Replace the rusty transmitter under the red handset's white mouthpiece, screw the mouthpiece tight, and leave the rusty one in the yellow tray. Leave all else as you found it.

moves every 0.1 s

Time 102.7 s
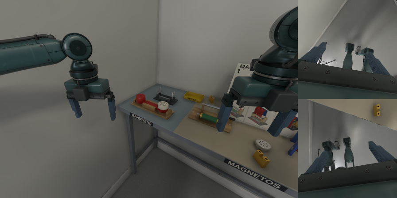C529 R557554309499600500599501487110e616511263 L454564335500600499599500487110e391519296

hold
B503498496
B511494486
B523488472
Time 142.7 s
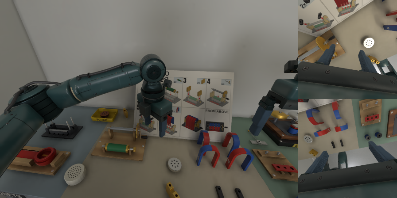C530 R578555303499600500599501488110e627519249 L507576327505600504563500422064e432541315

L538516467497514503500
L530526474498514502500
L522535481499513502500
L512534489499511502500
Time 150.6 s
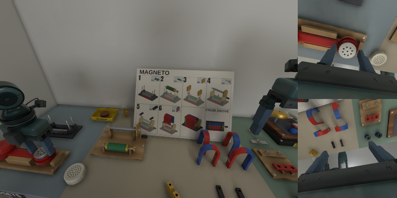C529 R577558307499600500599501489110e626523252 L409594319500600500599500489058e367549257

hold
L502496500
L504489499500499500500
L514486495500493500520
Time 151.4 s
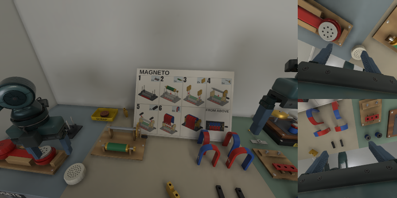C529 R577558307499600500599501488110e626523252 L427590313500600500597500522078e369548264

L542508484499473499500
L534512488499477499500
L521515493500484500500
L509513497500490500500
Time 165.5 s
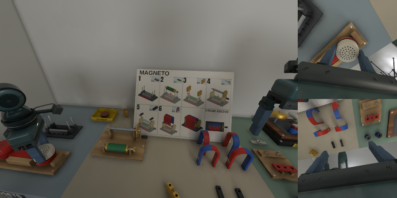C529 R577559307499600500599501488110e626523252 L409596319500600500538500407058e367551258

L500501500500558500500
L500501500500558500500
L500501500500558500500
L500501500501557500500
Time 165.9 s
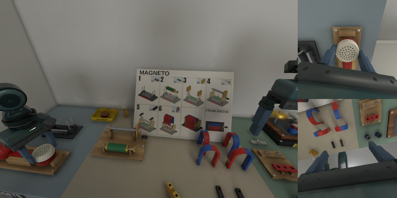C529 R577559307499600500599501488110e626523252 L409596319499600499456499410058e368551258

L500501500501557500500
L500501501500557500500
L500501501500558500500
L500501501500557500500
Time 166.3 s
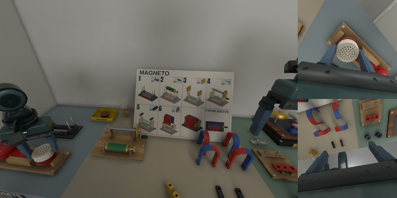C529 R577559307499600500599501488110e626523252 L409596319499600500404499471058e368551258

L500501500500554499500
L500501500500546499510
L500501500500528499508
L500500500500511499500
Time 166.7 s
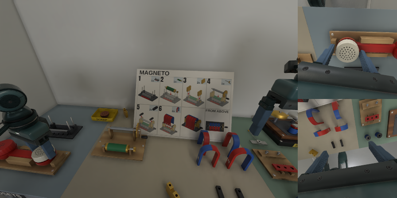C529 R577559307499600500599501489110e626523252 L409596319499600500406500533067e368551258

hold
L500500500501497500500
L500500500500481500500
L500500500500463500500
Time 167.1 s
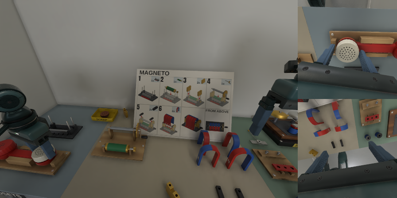C529 R577559307499600500599501488110e626523252 L409596319500600500403500525066e367551258

L500500501500450499500
L500500500500446499500
L500500500500444499500
L500500500500442500500
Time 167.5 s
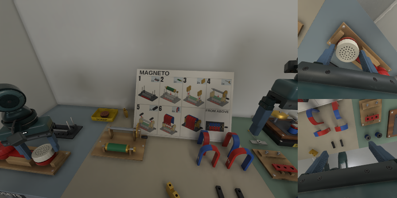C529 R577559307499600500599501488110e626523252 L409596319500600500413500451066e367551257

L500500500499442500500
L501500500499443499500
L501500500500443499500
L500499500500444500500
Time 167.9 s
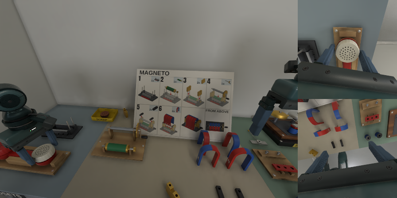C529 R577559307499600500599501489110e626523252 L409596319500600500478500402066e368551258

L500499500500443500500
L500500500500442499500
L500500500500443499500
L500500500500442499500
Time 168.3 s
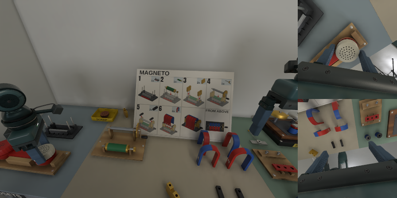C529 R577559307499600500599501488110e626523252 L409596319500600500558500418066e367551258

L500500500499443499500
L500500500499444499500
L500500500500442500500
L500500500500442500500
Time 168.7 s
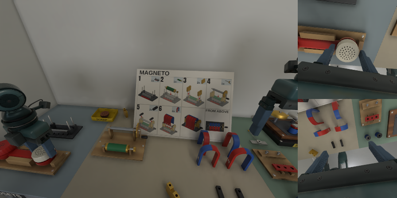C529 R577559307499600500599501488110e626523252 L409596319500600500599500487066e368551258

L500500500500443499500
L500500500500443499500
L500500500500443499500
L500500500499444499500
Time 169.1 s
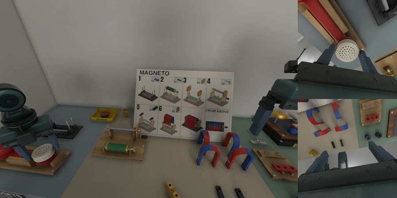C529 R577559307499600500599501488110e626523252 L409596319500600501576500565066e367551257

L500500500499442499500e499498500
L500500500500442500500
L500500500500443500500
L500500500500443499500
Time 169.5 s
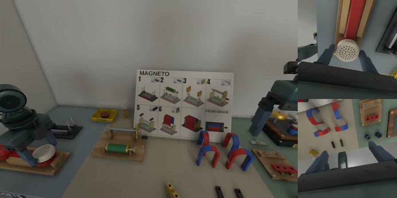C530 R578555303499600500599501488110e627519248 L410592316500600500504500600066e368547255

L500500500500447499500
L500500500500453500500
L500500500500472500500
hold
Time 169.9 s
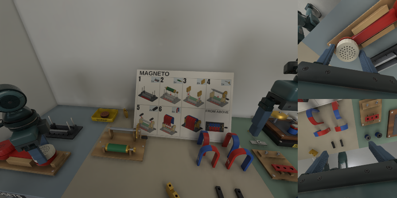C530 R578555303499600500599501488110e627519248 L410592316500600500444500583066e368547255

hold
L500500500500500500482
hold
hold
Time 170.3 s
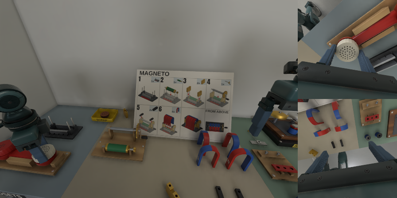C530 R578555303499600500599501488110e627519248 L410592316500600501443500582059e368547254

hold
hold
hold
L500500500500519500500
L500501500500539500500
